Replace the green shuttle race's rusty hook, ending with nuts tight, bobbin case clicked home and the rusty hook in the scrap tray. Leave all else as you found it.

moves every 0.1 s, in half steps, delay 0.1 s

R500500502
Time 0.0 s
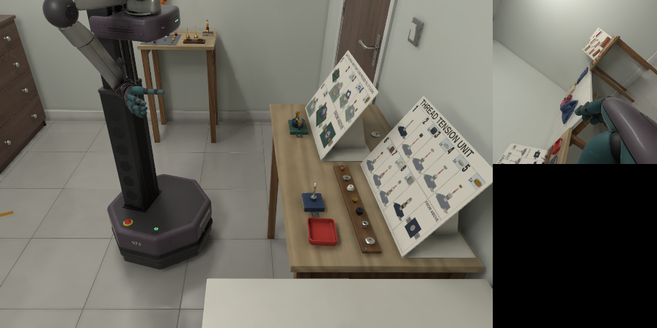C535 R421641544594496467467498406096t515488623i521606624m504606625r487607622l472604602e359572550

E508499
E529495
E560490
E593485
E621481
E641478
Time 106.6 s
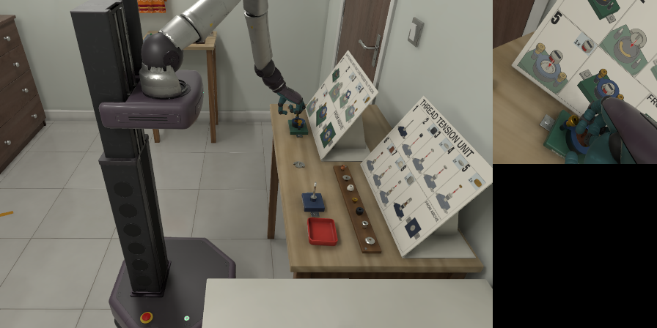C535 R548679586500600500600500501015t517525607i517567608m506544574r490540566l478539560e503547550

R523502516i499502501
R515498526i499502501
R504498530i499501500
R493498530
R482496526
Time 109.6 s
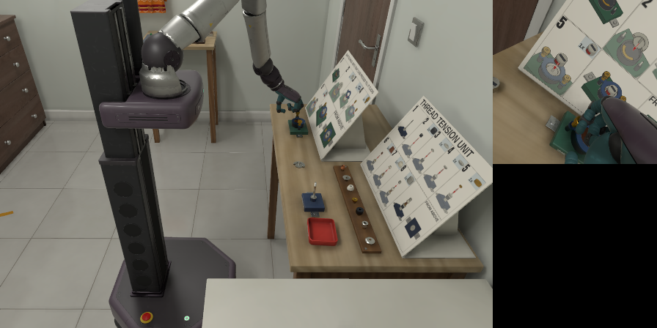C535 R545678588500600500600500502014t517525607i518565606m506544574r490540566l478539560e502546551

R528508487i499503502
R529508503
R523504516i499502501
R516500521i500501500
R517496517
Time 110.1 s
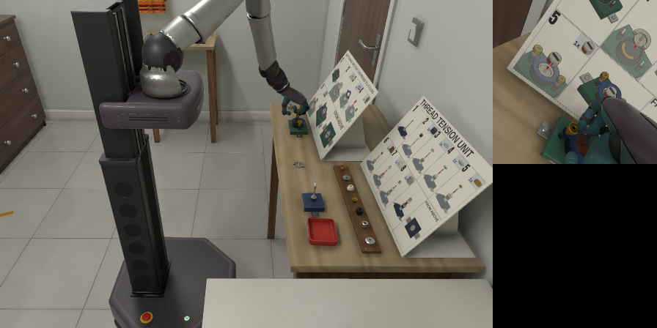C535 R551680588500600500600500501016t517525607i517569609m506544574r490540566l478539560e504548551

R520496508
R516496501i500499499
R510496498
hold
hold
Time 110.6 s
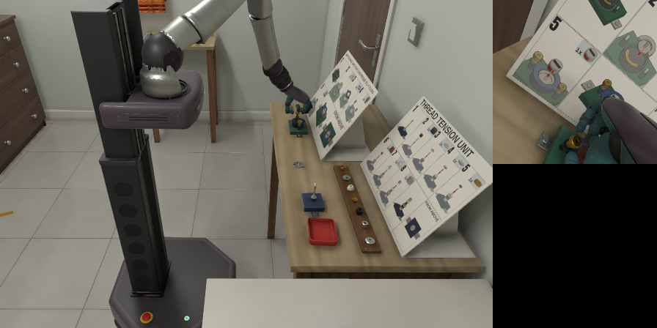C535 R554679590500600500600500501016t517525607i517569607m506544574r490540566l478539560e504549551

hold
Rt500505499i500495500
R500496498
Rt500504500
Rt500502500i500495500
Ri500495500
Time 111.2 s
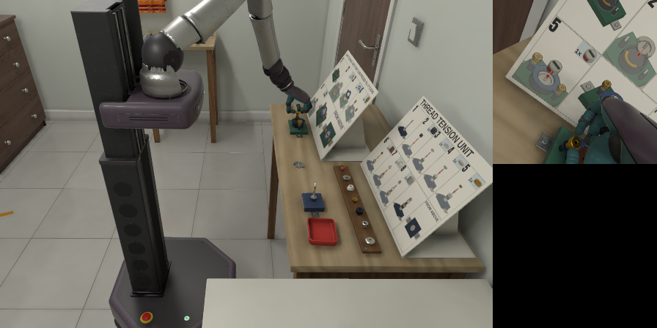C535 R554679590500600500600500501009t517530606i518564608m506544574r490540566l478539560e504549551

Rt500502500
Rt501503500i501495500
Rt501503500i501495500
Rt501500500i500499500
Rt500502498i500497497m500500499r500500499l501500499
